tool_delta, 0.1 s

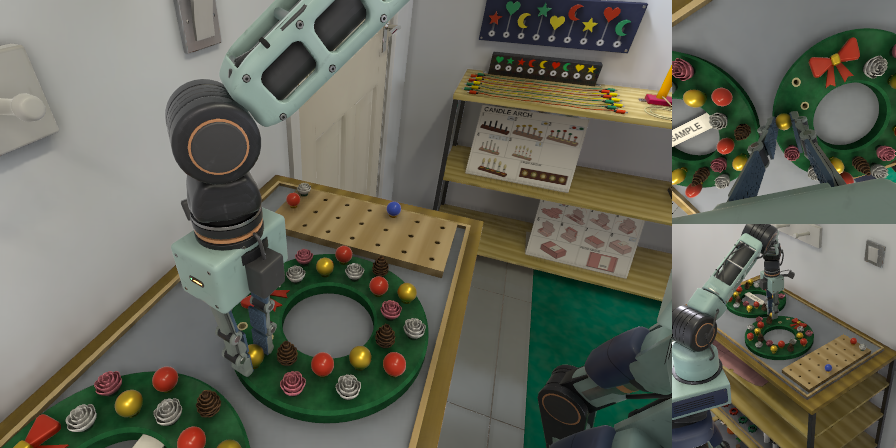R -99 409 300, 0 100 0, 55 0 84, 24. Base. Camera 471, 1 59 81, 100 -1 0

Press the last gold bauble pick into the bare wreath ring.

R500500496500500500491 B500500500
